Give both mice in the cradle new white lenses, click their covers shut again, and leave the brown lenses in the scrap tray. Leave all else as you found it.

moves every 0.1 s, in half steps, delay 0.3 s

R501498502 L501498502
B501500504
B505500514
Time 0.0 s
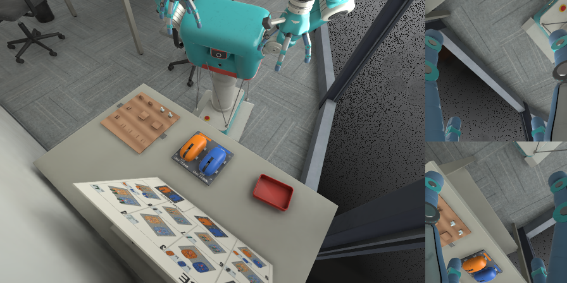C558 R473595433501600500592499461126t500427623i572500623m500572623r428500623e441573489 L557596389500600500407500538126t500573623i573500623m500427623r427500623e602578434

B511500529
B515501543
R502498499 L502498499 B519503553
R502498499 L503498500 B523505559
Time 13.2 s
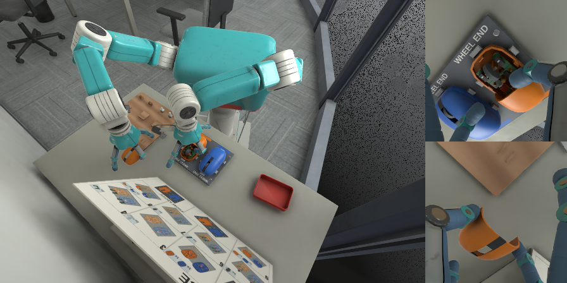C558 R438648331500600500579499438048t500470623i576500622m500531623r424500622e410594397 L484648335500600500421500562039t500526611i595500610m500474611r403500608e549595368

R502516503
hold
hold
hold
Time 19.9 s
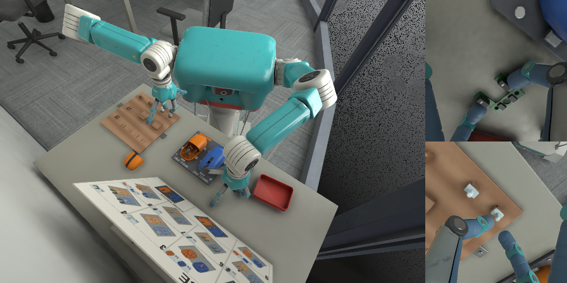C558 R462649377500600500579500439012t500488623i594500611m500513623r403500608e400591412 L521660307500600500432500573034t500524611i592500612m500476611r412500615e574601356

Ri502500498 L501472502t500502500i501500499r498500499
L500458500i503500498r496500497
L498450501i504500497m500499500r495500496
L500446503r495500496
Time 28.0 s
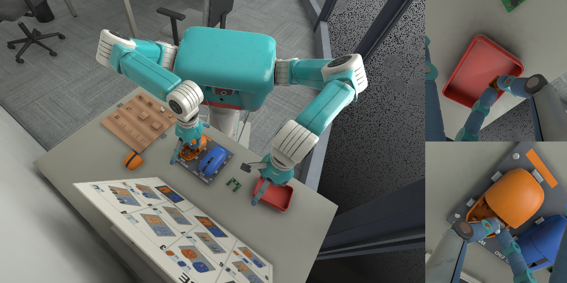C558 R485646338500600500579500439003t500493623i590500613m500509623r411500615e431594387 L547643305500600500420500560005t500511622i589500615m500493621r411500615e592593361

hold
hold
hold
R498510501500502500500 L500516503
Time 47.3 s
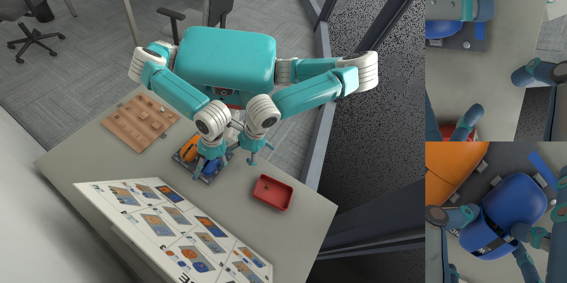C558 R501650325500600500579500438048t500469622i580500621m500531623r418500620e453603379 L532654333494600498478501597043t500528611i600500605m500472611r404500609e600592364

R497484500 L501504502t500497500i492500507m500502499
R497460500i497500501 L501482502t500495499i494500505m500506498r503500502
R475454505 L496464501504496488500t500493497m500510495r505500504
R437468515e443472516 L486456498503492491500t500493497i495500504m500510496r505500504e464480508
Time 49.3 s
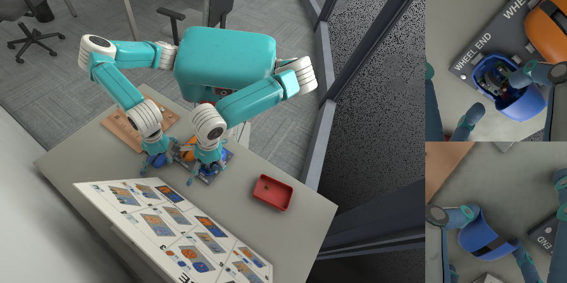C558 R458657333500600500579500438048t500469622i576500621m500531623r417500619e414600390 L500649322500600500420500560038t500526611i592500612m500474611r404500609e560596363

R502498503
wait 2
R501498502
hold
Rt500526488m500463479r499500499 L500500500
Rt500509497m500486496 L500516500500498500500
R501496502t500499500m500501500r499500500 L498534501
Rt500498500m500502500 L501534502
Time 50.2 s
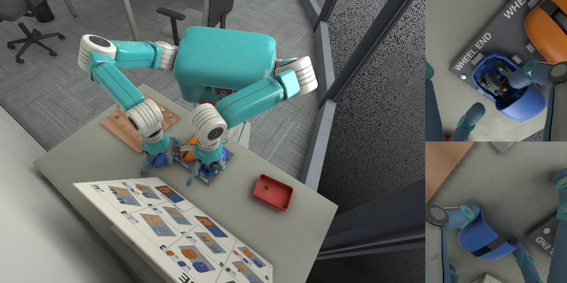C558 R459657333500600500579500438048t500469622i576500621m500531623r417500619e414600390 L500649322500600500420500561038t500526611i592500612m500474611r404500609e560596363

R500492500t500497500m500503500 L501524502
R501482502t500497500m500503500 L501510502
R500468503t500494500i509500495m500506500r493500495 L500502503
R499450508t500497500i512500494m500505500r491500494
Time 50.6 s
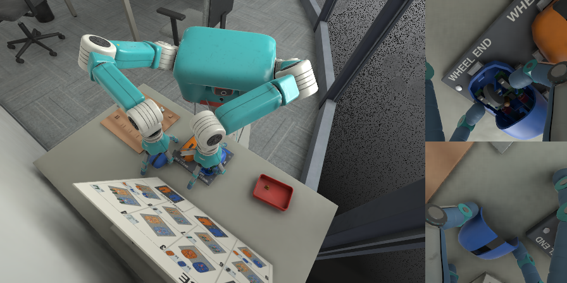C558 R459657333500600500579500438054t500466623i576500621m500534623r418500619e414600390 L500656322500600500420500560038t500526611i592500612m500474611r404500609e561598361

R498442521i515500491m500503500r492500494
R495458549i513500491r492500494 Lt500501501
R492480579i509500493r494500495e461476549
R489492593t500500501i506500495e452478558
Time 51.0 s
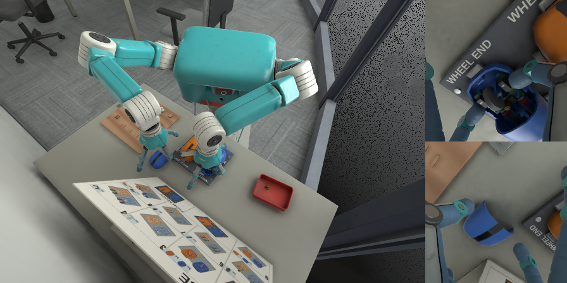C558 R458648335500600500579500438063t500462623i586500616m500538623r410500614e414597392 L500656322500600500420500560038t500526611i592500612m500474610r404500609e561598361

R489496596e453486555 Lm500500501
R487496594500498500500e456492555
R490496595r499500499e460494555 Lm500499502
R490496595501500502500 Lt500501501
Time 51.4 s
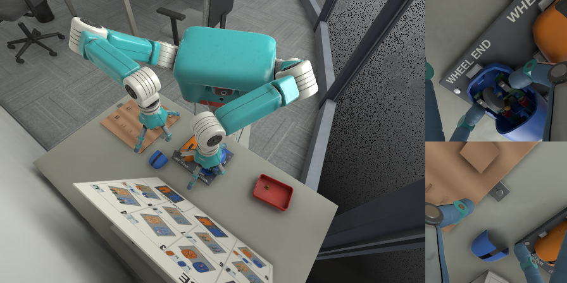C558 R456645354500600500579500438063t500462623i595500609m500538623r405500609e404593404 L500656322500600500420500560038t500526611i592500612m500474611r404500609e561598361

R489494593
R488496581 Lt500501501
R492496566
R496498537 L500502500
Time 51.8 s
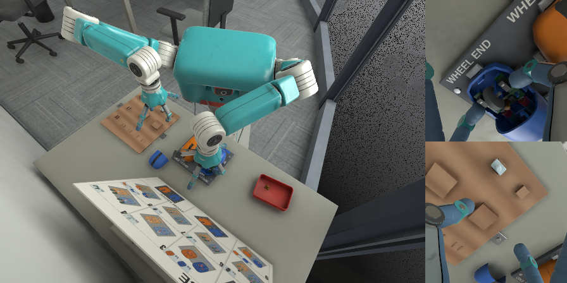C558 R454645374500600500579500439063t500462624i596500609m500538623r404500609e396592416 L500656322500600500420500560038t500526611i592500612m500474611r404500609e561598361

R499498513
hold
hold
R501506502t500505500m500496500 L501502502t500496501m500504501
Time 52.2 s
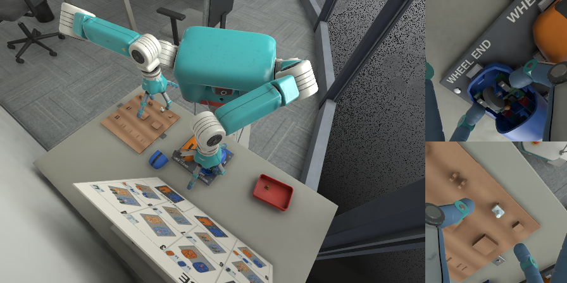C558 R453645383500600500579500439063t500462624i596500609m500538623r404500609e392593421 L500656322500600500420500560039t500526611i592500612m500474611r404500609e561598361

R501514502t500513500m500488500 L502500503t500495500m500505500
R503518500t500513500m500488500 Lm500505500
R504518502t500513500m500488500 Lt500500499m500501499
R502518503t500514500m500488500e500500500 Lt500499498i503500498m500504498r501500501
R500518503t500512500m500488500 Li501500499r503500503
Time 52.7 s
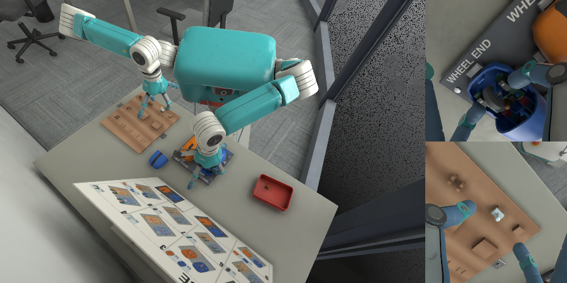C558 R453647384500600500579501439050t500469624i596500609m500533623r404500609e392594420 L500656322500600500420500560034t500524612i592500612m500476612r404500609e561598361

R501510502t500507499m500488499 L501498502t500498499i499500500r504500503
Rt500504499m500494499 L501492502i498500501r504500503
Rt500502499m500498499 L501480502i496500503r503500502
Rt500505498i498500502m500496498r503500502 L503464500i496500503r505500503
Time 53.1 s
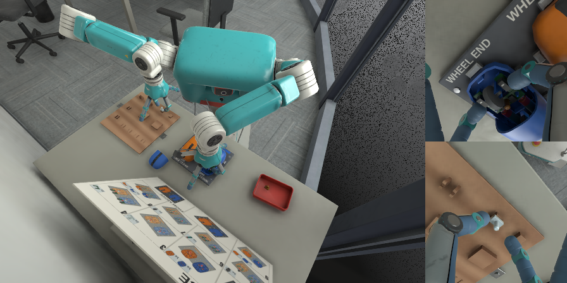C558 R454651384500600500579500439024t500483624i596500609m500521624r404500609e392594420 L500656322500600500420500560034t500524611i593500611m500477611r405500609e561598361

Rt500501500i501500500m500498500r500500499 L511450492498498501500
Rt500502499i499500501m500497499r501500500 L526446477500494500500i497500502r504500503
Ri497500503m500497499r502500502 L548464457500490500500e513496498
Rt500498501i500500499m500500501r498500499 L568486440500488500500
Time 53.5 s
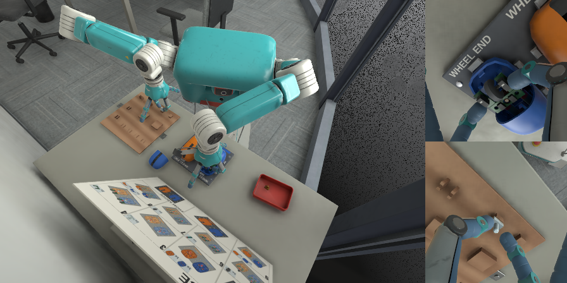C558 R454652384500600500579500439013t500488623i596500609m500514622r404500609e392594420 L501653322500600500420500560034t500524611i590500614m500477611r410500613e561597362

Rt500501500i501500499m500498499r499500500 L575496433500486500500
Ri500500499m500498499r503500503 L575502433499486498500
Rt500499501i502500498m500501501r500500499 L567516439499488498500
L558534450500490500500
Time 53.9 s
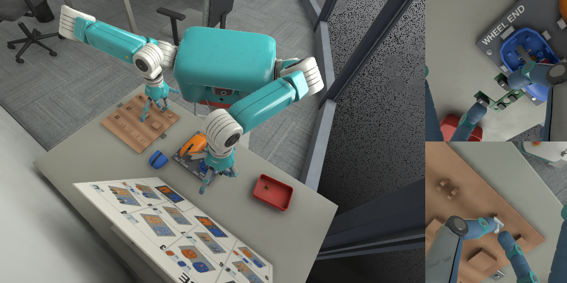C558 R454652384500600500579500439010t500489622i593500611m500512622r405500609e392594420 L513645311500600500415499553034t500524611i587500615m500477611r413500616e566598360

L534552472500494500500
Rr497500497 L511558492
Rt500499500 L500544503
L500526503
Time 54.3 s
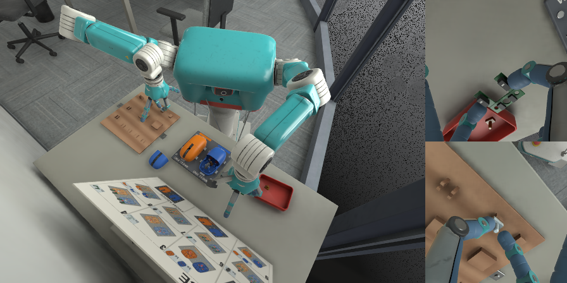C558 R454652384500600500579500439011t500488623i595500609m500512623r407500611e392594420 L527651298500600501411500546034t500524611i587500615m500477611r414500616e571603355

hold
hold
hold
R500500500t500505500m500496500 Lt500498499m500503499
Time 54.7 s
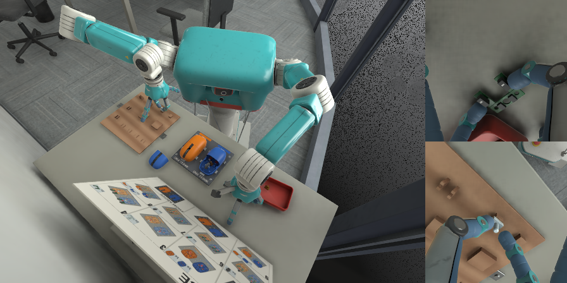C558 R454652384500600500579500439012t500487623i596500609m500513623r407500611e392594420 L527660298500600500411500545034t500524611i588500615m500477611r413500616e573605354

R500502500m500495500 Lt500499500m500501500
Rt500506500m500495500 L500498500t500501500i499500500m500499500
Rt500506500m500494500 L500494500t500503500i499500500m500498500
Rt500501499m500498499r497500497 L500486503t500504500i501500500m500496500
R500494500i499500501m500498498r497500498 L500474503i500500501m500496500
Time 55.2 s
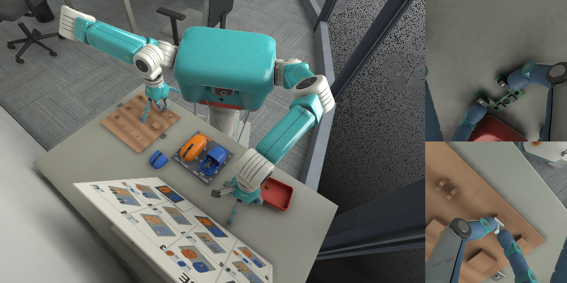C558 R454653384500600500579500439004t500492624i596500609m500509624r407500611e392594419 L527660298500600500411500545034t500524611i587500615m500477611r413500616e573605354

R498478501t500501498r498500498 L500458503t500502500i503500498r497500498
R500460500 L500448503i505500496m500498500r494500495
R505464494i498500502 L500444503i506500495r492500494
R509476484r501500501 L501448502i506500495r493500495
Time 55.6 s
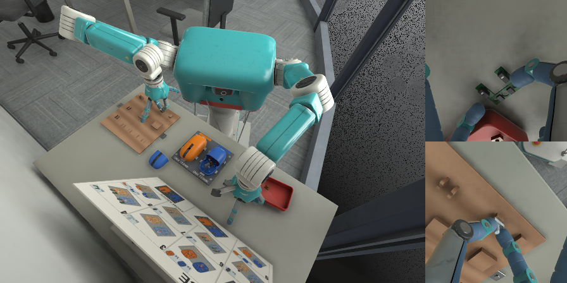C558 R454652383500600500579501439004t500492623i595500609m500509623r406500611e392594419 L527656298500600500411500546041t500528611i588500615m500473611r413500616e573604354

R515486473 L500468500
R518492463 Lr498500498
R522494451e530488467
R528494442 Li501500499r498500498
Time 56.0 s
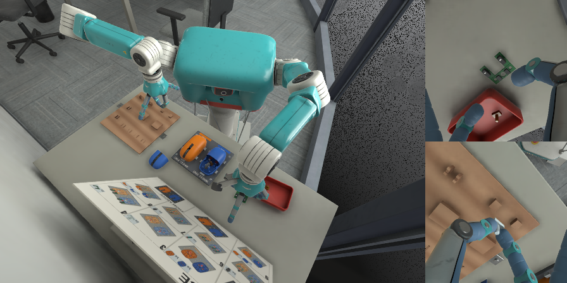C558 R455645380500600500579500439003t500492623i594500611m500509623r406500610e395592418 L527645298500600500411500546043t500528611i595500610m500472611r405500609e569602356

R534492433 Lr498500498
R533492426 Lr498500498
R531492429 Lr498500498
R529492441e543500463
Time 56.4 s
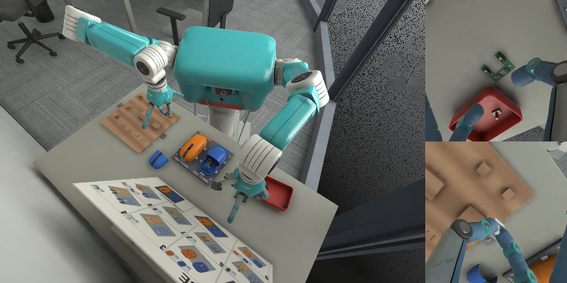C558 R461644367499600501579501439003t500492623i593500611m500509623r407500611e403590408 L527645298500600500411500546043t500529611i596500609m500472611r406500611e569602356

R523492452e537498472 Lr498500498e498494504
R517494461
R513496474499500498500
R509496482 Lr498500498
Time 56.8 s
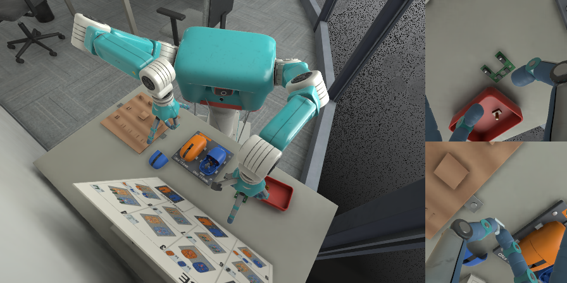C558 R467643353499600501579501439003t500492623i593500611m500509623r407500611e413590399 L527646298500600500411500545043t500529611i596500608m500472611r407500611e569602356

R506496491
Lr498500498
Lr495500496
hold
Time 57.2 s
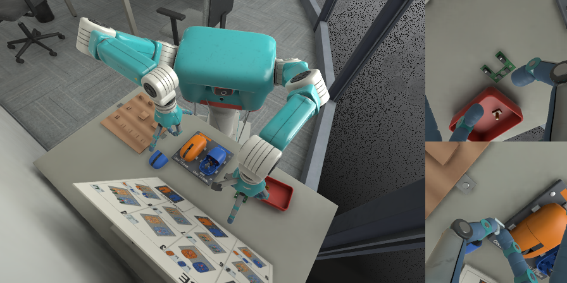C558 R469643348500600500579500439003t500492623i593500611m500509623r407500611e416591396 L527645298500600500411500546043t500529611i596500608m500472611r408500612e569602356

Lr497500497
Lt500505505m500495505
Lt500517511m500481511r499500499
Lt500534513m500470513
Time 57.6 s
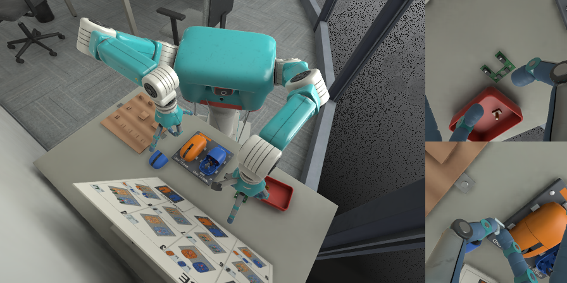C558 R469643348500600500579500439003t500492623i593500611m500509623r407500611e416591396 L527645298500600500411500546043t500529611i596500608m500472611r406500610e569602356

Lt500536507m500465507r496500496
Lt500526501m500474502r497500497
Lt500514498m500483498r497500497
hold
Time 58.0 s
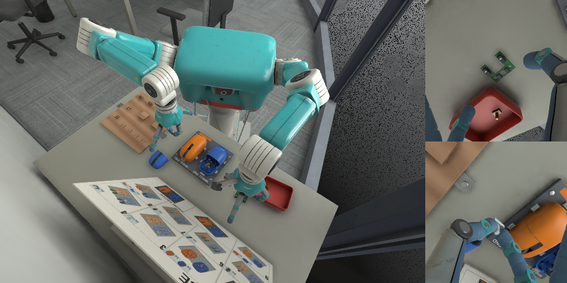C558 R469643348500600500579500439003t500492623i593500611m500509623r407500611e416591396 L527645298500600500411500546101t500559625i596500608m500444625r407500612e569602356

Lm500496499
L497496507t500496500m500504500
L483496524500504500500t500487500m500512500
L462496543500508500500m500512500
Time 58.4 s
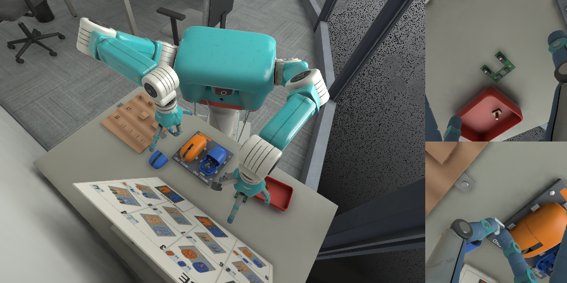C558 R469643348500600500579500439003t500492623i593500611m500509623r407500611e416591396 L527645298500600500411500546126t500572623i596500608m500428623r408500612e569602356

L447496561500510500500t500490500m500511500
L440494568500512500500t500493500m500511500
L438494572500512500500m500511500
L438496572500512500500t500495500m500511500
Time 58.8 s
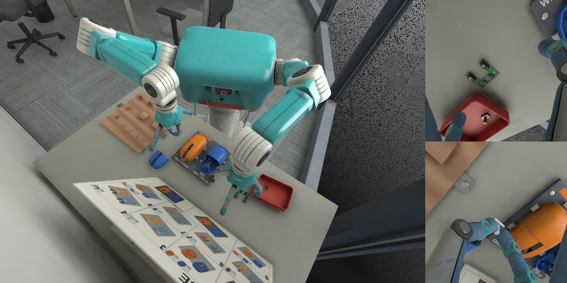C558 R469643348500600500579500439003t500492623i593500611m500509623r407500611e416591396 L519645306500600500413500550106t500560623i596500608m500440623r408500612e569598359

L445496565500512500500t500494500m500511500
L456496552500510500500t500493500m500511500e479486519
L475496530t500492500m500512500
L491498511t500492500m500512500
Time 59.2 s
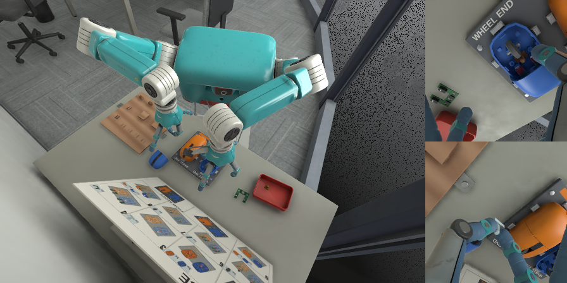C558 R469643348500600500579500439003t500492623i593500611m500509623r407500611e416591396 L507645320500600500418500557089t500554624i596500608m500452623r408500612e566594362

R500496500 Lt500492500m500512500
Lt500492500m500513500
Lt500488500m500513500
Lt500487500m500513500
